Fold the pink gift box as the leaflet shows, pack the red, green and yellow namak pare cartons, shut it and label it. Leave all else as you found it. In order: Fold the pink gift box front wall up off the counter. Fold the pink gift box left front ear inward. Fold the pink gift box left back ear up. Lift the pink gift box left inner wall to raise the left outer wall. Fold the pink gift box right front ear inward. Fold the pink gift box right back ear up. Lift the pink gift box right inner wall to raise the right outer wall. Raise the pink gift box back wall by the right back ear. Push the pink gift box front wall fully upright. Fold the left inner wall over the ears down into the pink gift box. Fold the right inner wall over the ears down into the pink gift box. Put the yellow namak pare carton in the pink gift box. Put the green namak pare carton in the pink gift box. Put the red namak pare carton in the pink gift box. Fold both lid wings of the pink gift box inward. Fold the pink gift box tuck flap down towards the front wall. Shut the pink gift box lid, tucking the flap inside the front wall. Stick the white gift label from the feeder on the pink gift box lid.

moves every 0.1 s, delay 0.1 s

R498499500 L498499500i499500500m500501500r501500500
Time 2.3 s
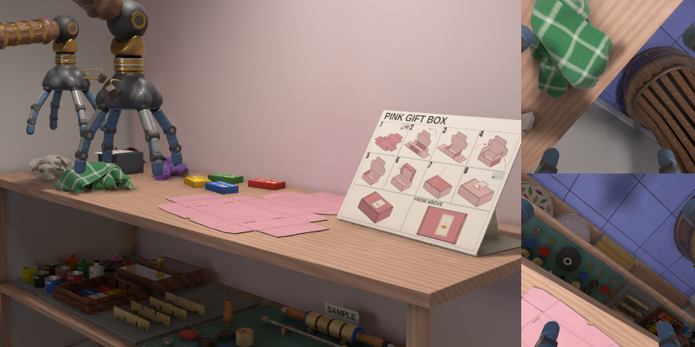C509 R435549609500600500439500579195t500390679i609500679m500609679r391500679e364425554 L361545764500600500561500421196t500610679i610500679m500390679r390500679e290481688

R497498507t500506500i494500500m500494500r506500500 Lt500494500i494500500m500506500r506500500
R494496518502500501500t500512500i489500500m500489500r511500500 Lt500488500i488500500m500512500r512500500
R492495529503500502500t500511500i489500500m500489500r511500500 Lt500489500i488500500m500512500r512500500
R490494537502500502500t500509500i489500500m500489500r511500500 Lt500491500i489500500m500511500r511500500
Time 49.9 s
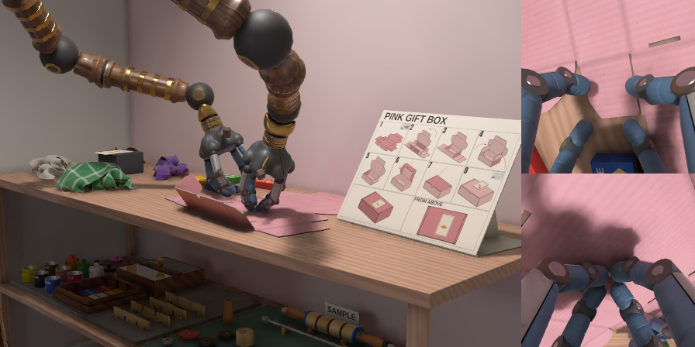C509 R500589697477591533448460575010t500487676i517500679m500517679r483500679e502489577 L486586748539590481457500410060t500539678i540500679m500460679r461500678e358493758

L505500492r499500501
Rt500466513i501496501 L503498495497500498500
L501497499493500495500
Rr500500501 L500495501491500493500r503504500
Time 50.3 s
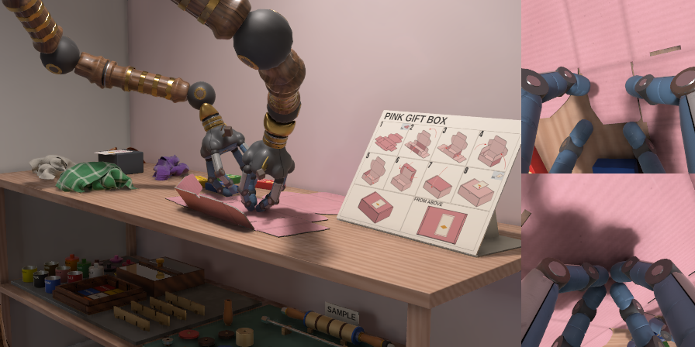C509 R500589697477591533448460575010t500487676i517500679m500517679r483500679e503489577 L487585746541589479457499410060t500539678i540500679m500460679r457497680e359494757

L499494502490500493500r505505499
L499493501490500493500e490507496
L500492500492500494500r508506498
L502491497495500496500
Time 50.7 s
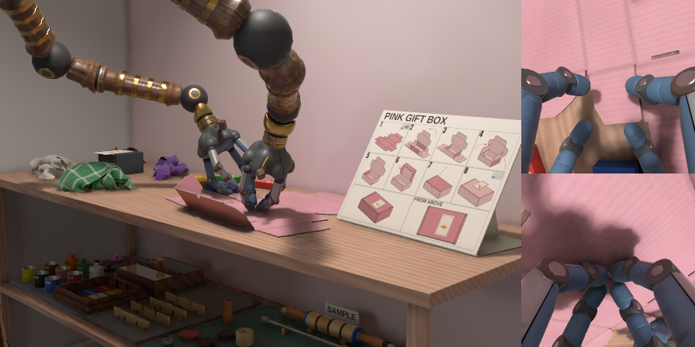C509 R500589697477592533448460576010t500487676i517500679m500517679r484500679e503489577 L486582747549581468456491411060t500539678i540500679m500460679r455497680e353497756

L503489494498499499500r510507497
L505488491501499501500r511507496
L507489489503500502500r512508496
Rr499500500 L509489487505500503500r511508497
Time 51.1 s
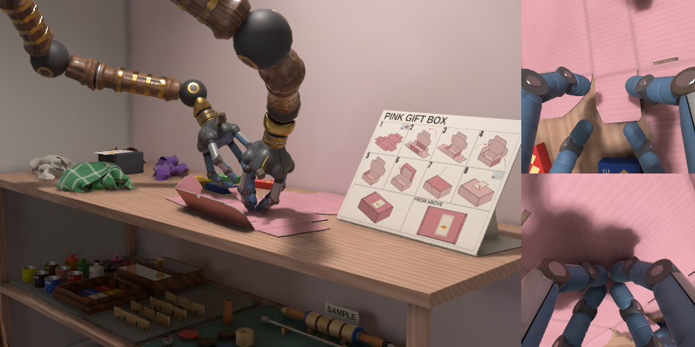C509 R500589697478592533448460576010t500487676i517500679m500517679r484500679e503489577 L487577746549582469457491410060t500539678i540500679m500460679r457498679e352496757

L510490486506500504500r508506498
Rt500467513 L511491484506500505500
L511492483506500504500r503503500e521488506
L511493483506500503500r499502502
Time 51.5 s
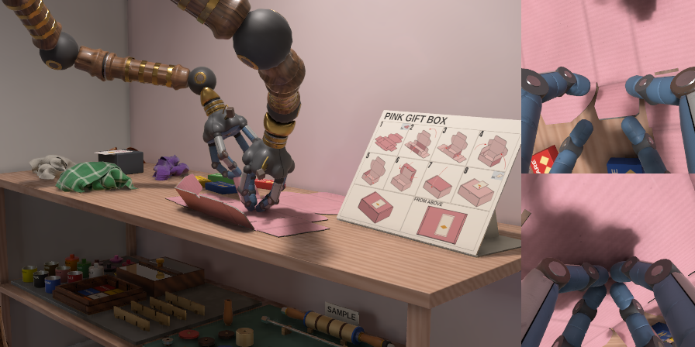C509 R500589697477591533448460576010t500487676i517500679m500517679r484500679e503489577 L490572741542588477457497410060t500539678i540500679m500460679r468504675e358490760

L509493486504500502500r496500503
L502492497502500501500r494500503
L494493509500500500500r494499502
L488500519495500497500r495498501
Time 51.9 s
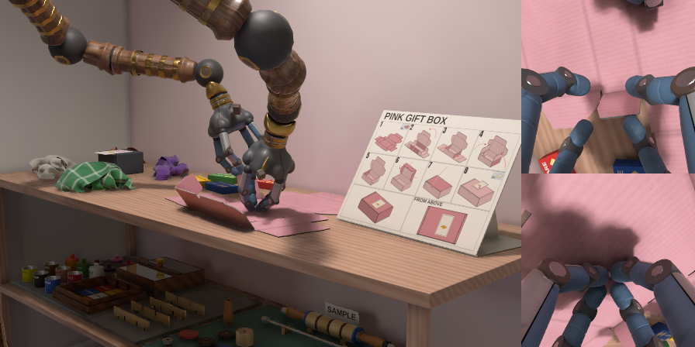C509 R500589697477591534448459575010t500487676i517500679m500517679r484500679e503489577 L492569738539590482457501410060t500539678i540500679m500460679r464504679e363487761

L485510523492500494500r497497501e475510497
Rt500466513i500496500 L485523522495502493500r498497500
L487530518500505492500
L492530507500502492500
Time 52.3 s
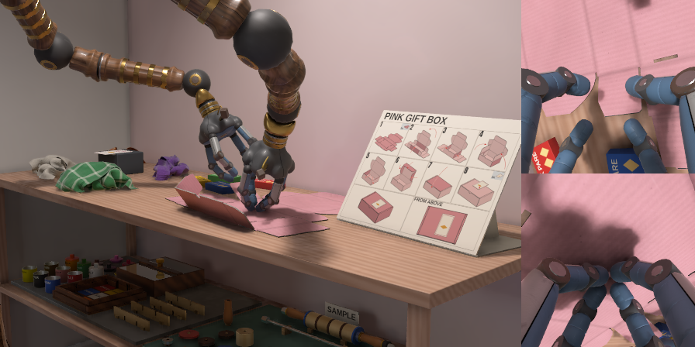C509 R500589697477591533448460576010t500487676i517500679m500517679r483500679e502489577 L486575747546585474454498411060t500539678i540500679m500460679r460501679e354490760

L496523499497497492500
L498512497
L499503499
Ri500495500
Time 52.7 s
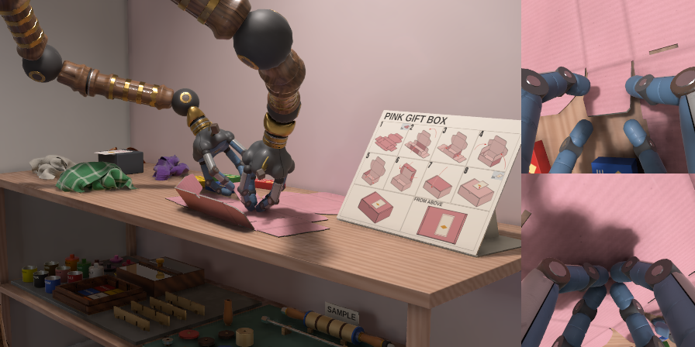C509 R500589697477591534448460575010t500487676i517500679m500517679r483500679e502489577 L485583747554580473455500411060t500539678i540500679m500460679r460500679e347499754

hold
L503501499
L513502493503504505500e528489508
L523501486506509510500e550478512
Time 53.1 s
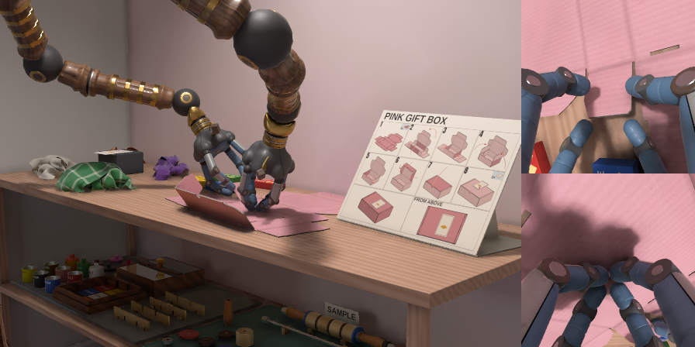C509 R500589697478592533448460576010t500487676i517500679m500517679r483500679e502489577 L486584747553580473455500411060t500539678i540500679m500460679r460500679e348499754

L522493484505514508500
L514484484502517503500
L507478484498517497500
L506477484494516494500
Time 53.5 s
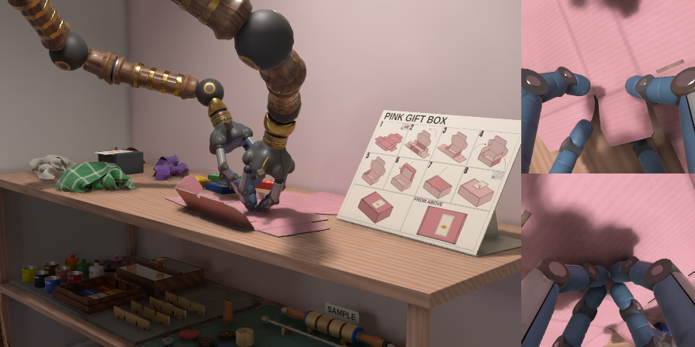C509 R500589697477591533448459575010t500487676i517500679m500517679r483500679e503489577 L493579740540586467436501423060t500539678i540500679m500460679r460500679e365491758

Ri501496501 L506484486494513494500
L506492488495511496500r502500499
L506495488495511497500
L507496487495510497500r503500499
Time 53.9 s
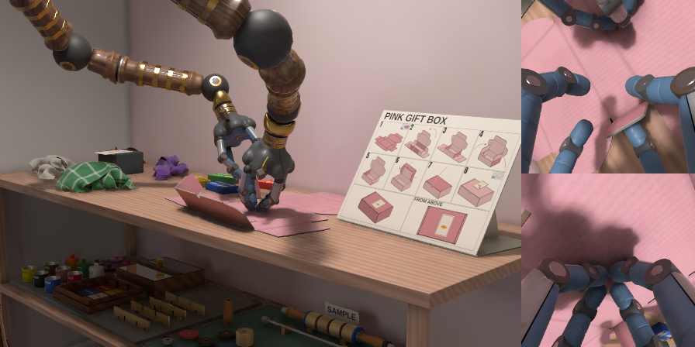C509 R500589697477592533448460576010t500487676i517500679m500517679r483500679e503489577 L496573733538580453422500438060t500539678i540500679m500460679r459500679e368491757

Rt500465513 L510499484497505498500e514501495
L513503479e515500495
L514508478501500501500r503500499e518501493
Ri501497501 L513513479503500502500e519501492
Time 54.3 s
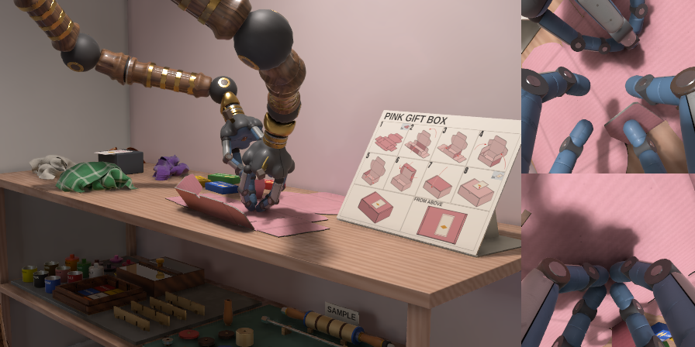C509 R500589697477591533448460575010t500487676i516500679m500517679r483500679e503489577 L501573725536577448418500443060t500539678i540500679m500460679r460500679e374492755

L511516484504500502500e518500492
L508514490503500501500
L500501501499500499500
L492488510495500496500r500500501
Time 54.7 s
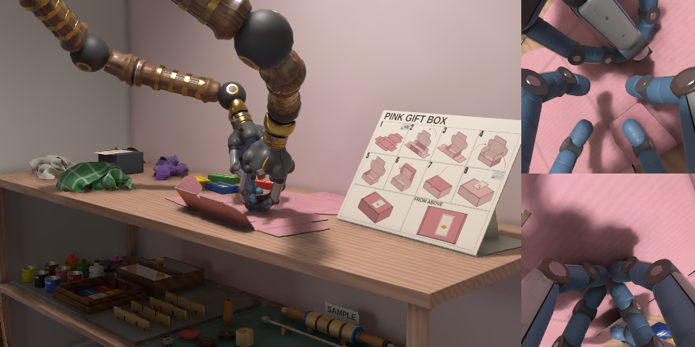C509 R500589697477591534448459575010t500487676i516500679m500517679r483500679e503489577 L505579719534580450417500444060t500539678i540500679m500460679r462500678e381492752

L487483518494499495500
L485486521494500496500r499500501
L486491523495500497500r498500500
Ri502497501 L486496521495500498500e488502503
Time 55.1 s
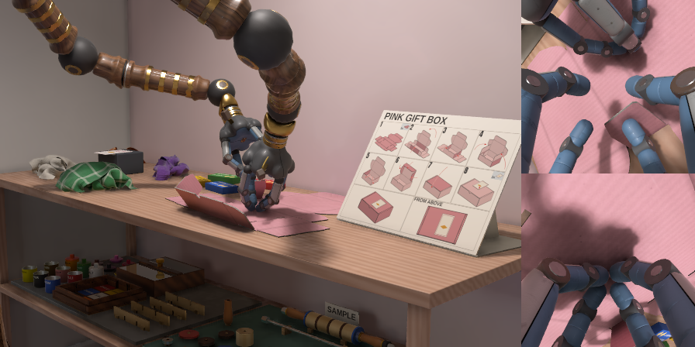C509 R500589697477591534448460575010t500487676i516500679m500517679r483500679e503489577 L499572727539573444418501443060t500539678i540500679m500460679r462500679e373494753

L487501519e492500503
L488502518e493499503
L487497518501497501500e488496506
L485489520503495503500
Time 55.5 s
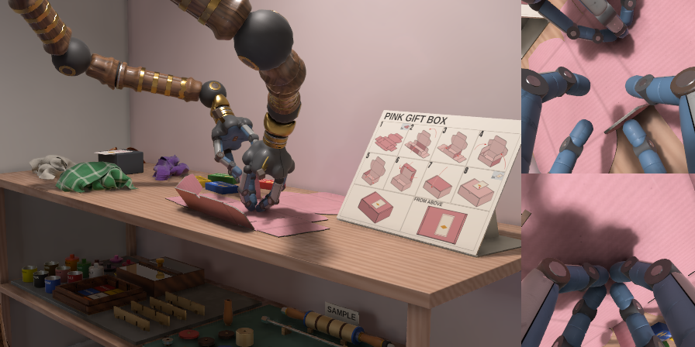C509 R500589697477591534448460575010t500487676i517500679m500517679r483500679e503489577 L494572735540571442418500443060t500539678i540500679m500460679r460500679e367495755

Ri502498501 L483486521503494504500
L482488520503493504500
L474498514504490505500
L465510508505488506500e461500505
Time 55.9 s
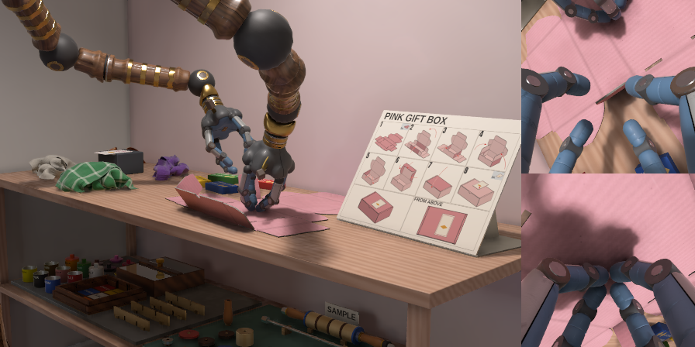C509 R500589697477591534448460575010t500487676i517500679m500517679r483500679e503489577 L485566745542576451425499434060t500539678i540500679m500460679r460500679e358491759

L461515506505487506500e459500503
L461516506505487506500
L461516506505487507500
L461516505505487507500
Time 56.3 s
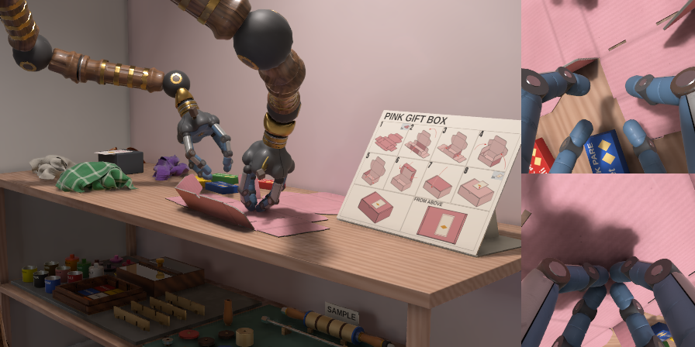C509 R500589697477591533448460575010t500487676i517500679m500517679r483500679e503489577 L468573748544583466440499420060t500539678i540500679m500460679r460500679e339492760

L462516506506488507500
L465516505505489507500e475500496
Rr500499500 L480518502503493505500e489502496
L495519499e502505496
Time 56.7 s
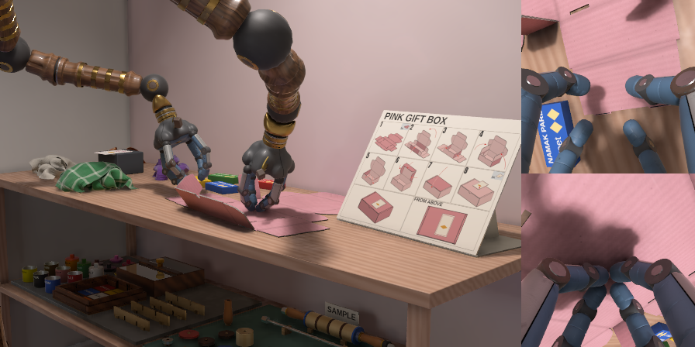C509 R500589697478591534448460575010t500487676i517500679m500517679r483500679e503489577 L452581751540589481456501410060t500539678i540500679m500460679r460500679e324493758

Ri502498502 L501513498500500501500e505504498
R497518500
Rr499499500 L501500499
hold
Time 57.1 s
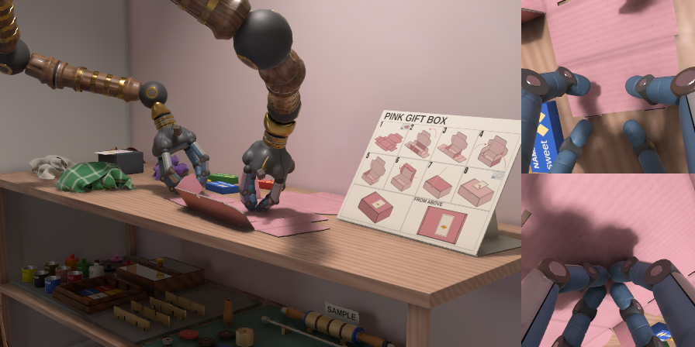C509 R500589697477591533448460575010t500487676i516500679m500517679r483500679e503489577 L452585750540590481457500410060t500539678i540500679m500460679r460500679e324494756

hold
Ri503498501
Rr500501500 L501500500
hold
Ri503498502 L501500500
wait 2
L501502498
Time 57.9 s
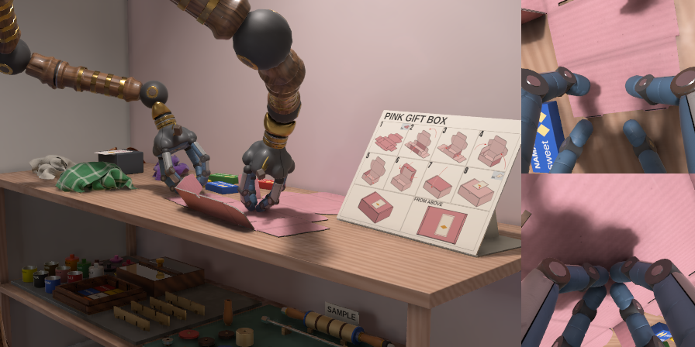C509 R500589697477591533448460576010t500487676i517500679m500517679r483500679e503489577 L452585750539590481457500410060t500539678i540500679m500460679r460500679e324494756

L502504497
Rt500464513 L503504496
L504501495
L505500493
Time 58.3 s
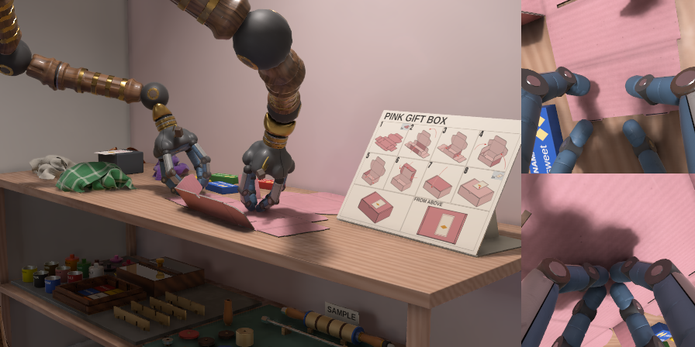C509 R500589697477591533448460576010t500487676i517500679m500517679r483500679e502489577 L453586749539590481457500410060t500539678i540500679m500460679r461500678e325495756

L506500492
L503498495497500498500r500501501
L501497498493500495500
L500496501491500493500r504504500
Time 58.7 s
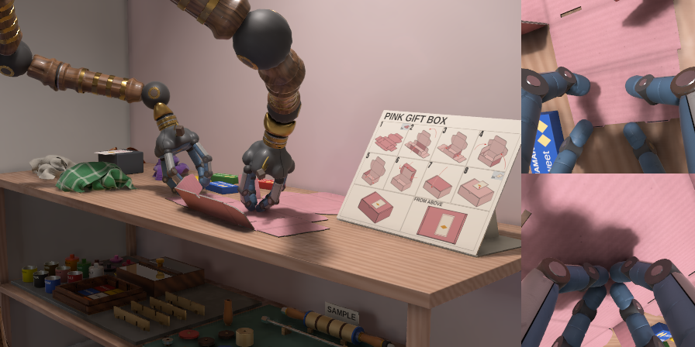C509 R500589697477592533448460576010t500487676i517500679m500517679r483500679e503489577 L454585747541589479457499410060t500539678i540500679m500460679r456497680e326496756

Ri504499502 L500494501490500493500r506505499
L500493501490499494500r508505498e491504495
L500492499492499494500r509506497e493503496
L502491497495500496500r511507497
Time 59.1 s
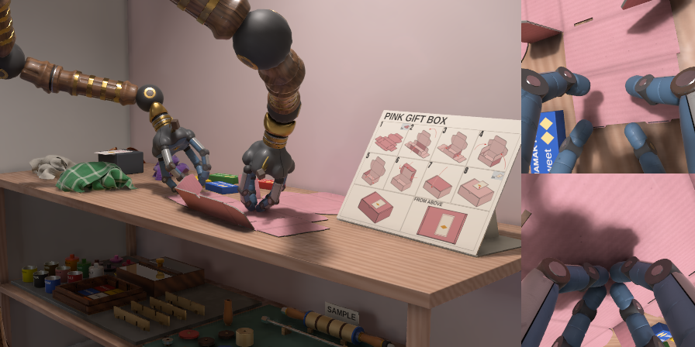C509 R500589697477592533448460576010t500487676i517500679m500517679r483500679e503489577 L453582749548582468456491410060t500539678i540500679m500460679r454497681e321497753

L504490494r512507496
L506490491501500501500r512507496
L508490488503500503500r513508496
L509489486505500503500r513508496
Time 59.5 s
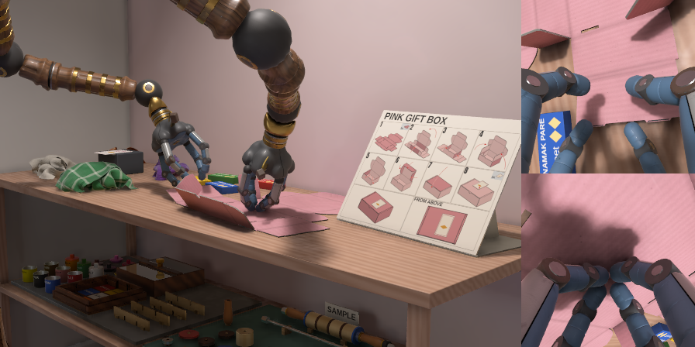C509 R500589697477592533448460576010t500487676i517500679m500517679r483500679e503489577 L454577748548582469456491411060t500539678i540500679m500460679r456498679e320496754

L511490484506499503500r513508497
L512491483506499504500r513508497
Ri504499503 L512491483505500504500
L512494482504500503500r506505499
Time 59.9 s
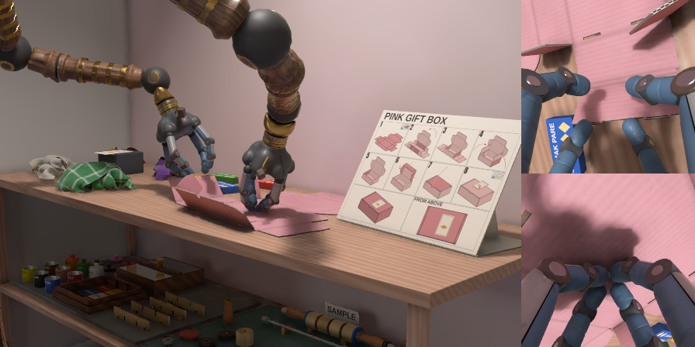C509 R500589697477592533448460576010t500487676i517500679m500517679r483500679e503489577 L457572743542588478457498410060t500539678i540500679m500460679r466503677e325492758

L510494485503500502500r502503500e513498504
L503492496r498501501e504495505
L494492508r496500502e493494503
L487500518496499497500r495500502e481498498
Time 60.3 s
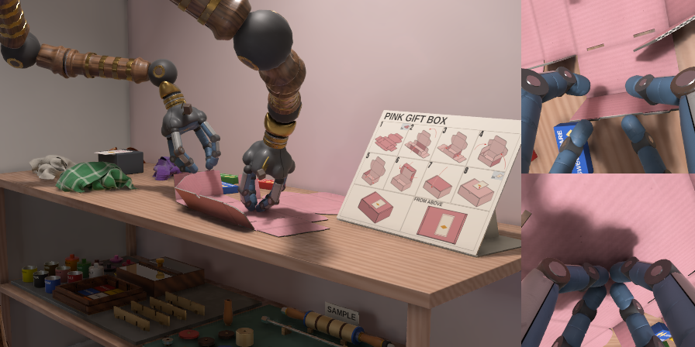C509 R500589697477591533448459575010t500487676i516500679m500517679r483500679e503489577 L460569740539590481456500410060t500539678i540500679m500460679r468504677e330490761

L485511522493501494500r495499502
L484524519495507493500r496498501
L485530513499512493500r497497501
Ri505499502 L491524505500514494500r498497500
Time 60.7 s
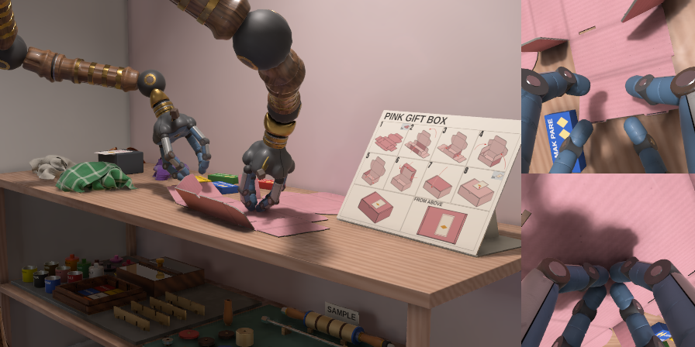C509 R500589697477591533448460575010t500487676i516500679m500517679r483500679e503489577 L453576748545585472450498413060t500539678i540500679m500460679r462503679e321491758

Ri505499502 L496515498499514496500
Ri505499502 L499511496498513498500r499499500
Ri505499503 L500509496498512498500
Rr500499500 L501506498499508499500e509500502
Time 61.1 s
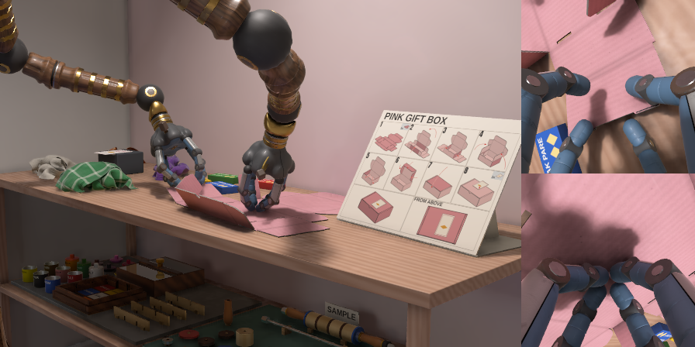C509 R500589697477591533448460576010t500487676i517500678m500517679r483501678e503489577 L451582747543581461433500426060t500539678i540500679m500460679r461500679e322493757

L500502499e504497503
L500500500500500500500
hold
hold
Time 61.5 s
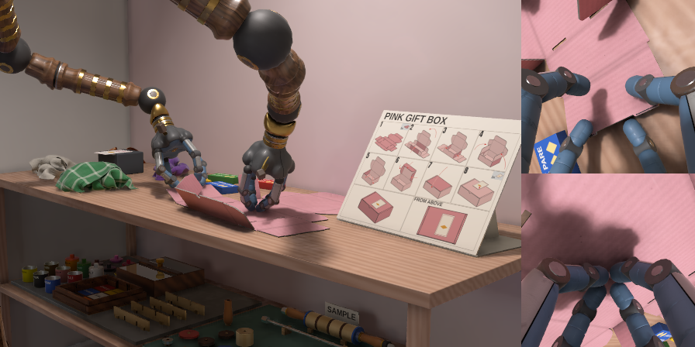C509 R500589697477591533448460575010t500487676i516500679m500517679r483500678e503489577 L451583747542581459430501429060t500539678i540500679m500460679r461500679e324493757

L506501490503506503500
L511500481506512506500
Ri506499503 L511491480507512506500
L509480484507511505500
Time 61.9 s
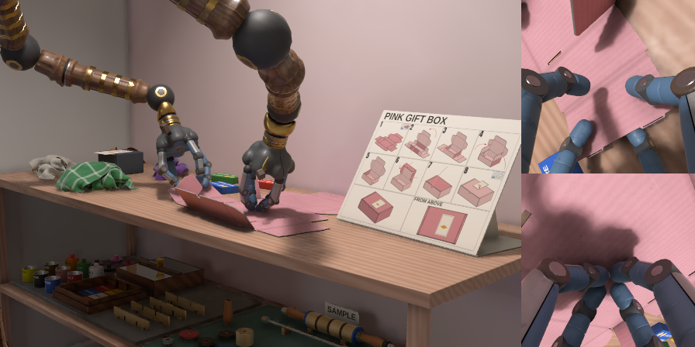C509 R500589697477591533448460576010t500487676i516500679m500517679r483500678e503489577 L453583742533585459422500437060t500539678i540500679m500460679r460500679e330491760

Rr500500501 L508473486505507504500e519478516
L509471486503502502500e513481512
L510471485500500500500e508488507
L511472484498500499500r502500499
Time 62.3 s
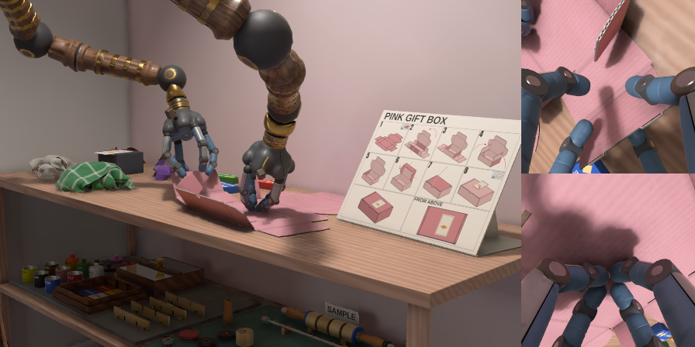C509 R500589697477591533448460575010t500487676i516500679m500517679r484500679e503489577 L457571735526589463417501444060t500539678i540500679m500460679r459500680e338482766

L512473483496500498500
L514474480494500497500
L516478478493500496500
Ri506498504r499499501 L516482477493500495500r503500499e505507496
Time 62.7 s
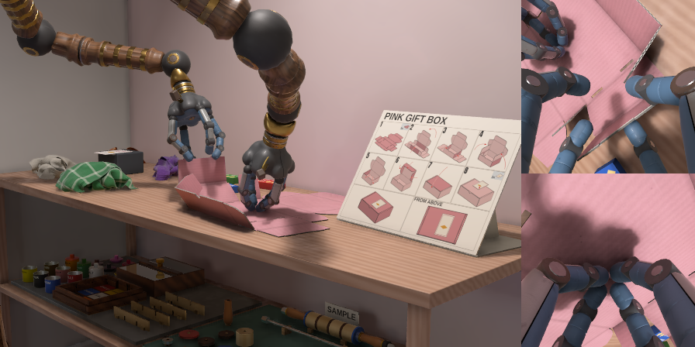C509 R500589697477591533448460575010t500487676i516500679m500517679r484500679e502489577 L463559727529586457418500443060t500539678i540500679m500460679r459500679e340481767

L517485475492500494500e506510495
L518489473492500494500r504499498e507514492
Rr498499500 L519495473492500495500r504499499e509517489
Rt500465513i507499503 L518500474492500495500e509519487
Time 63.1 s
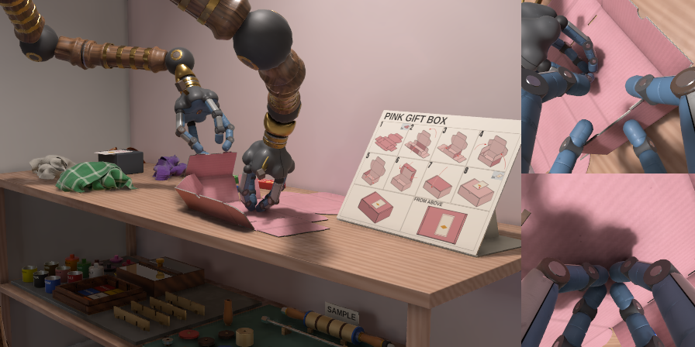C509 R500589697477591533448459575010t500487676i516499679m500517679r484500679e503489577 L470553716536578448418500443060t500539678i540500679m500460679r461500678e342485765

L516504477493500495500r502500500e507519487
L514507480494500495500
L511508484495500496500r500501500
L507507489497500497500
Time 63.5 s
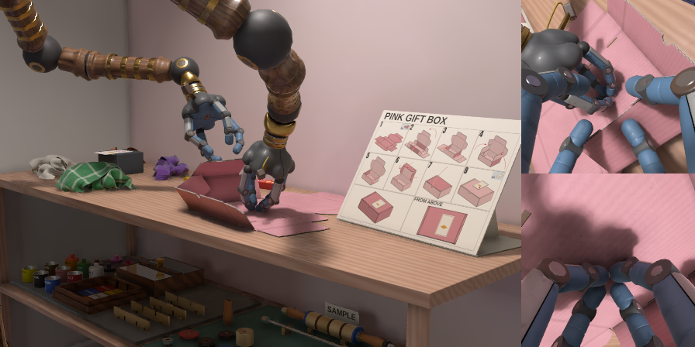C509 R500589697477591533448459575010t500487676i516500679m500517679r483500679e502489577 L477555706541569441417500444060t500539678i540500679m500460679r463499678e346492760

L498501503500500499500r499501500
L489494516502500502500r498500501
L485490522503499503500e489485512
Rr499500501 L485491523503500503500r497500501e489484512
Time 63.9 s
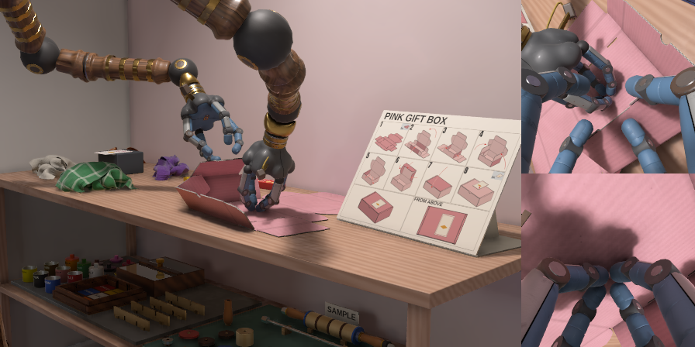C509 R500589697477591534448459575010t500487676i516500679m500517679r483500679e502489577 L475554708541570441417500444060t500539678i540500679m500460679r463500678e344494759

L484497525504500502500r497500501e489488509
L483503526504500502500r497500501e488490506
Ri508499503 L482505526503500503500
L483505526503500503500r498500501
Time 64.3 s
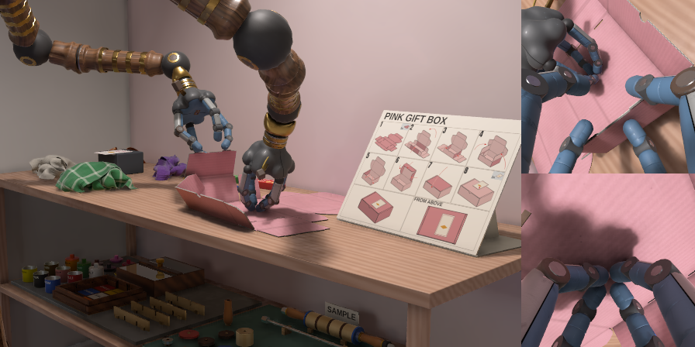C509 R500589697477591534448459575010t500487676i516500679m500517679r483500679e503489577 L468553720538575446418501443060t500539678i540500679m500460679r460500679e338488763

L483504526r499500500
Ri507499504 L484498524r501500499
R496517500t500465513 L490478514e492485509
L497462504
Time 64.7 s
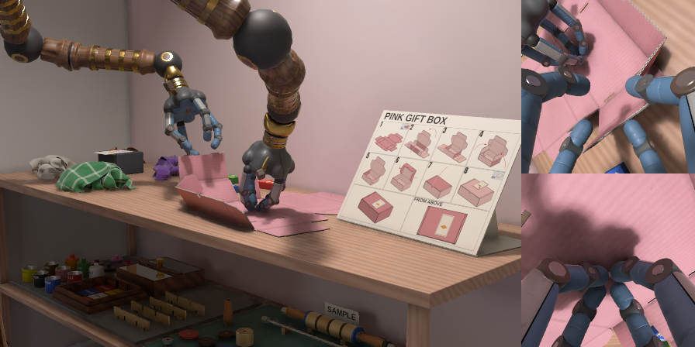C509 R500589697477591534448460576010t500487676i517500679m500517679r483500679e502489577 L460553731537576447418501443060t500539678i540500679m500460679r459500679e332486764

Rr499500501 L501472500
Rt500466513
hold
hold
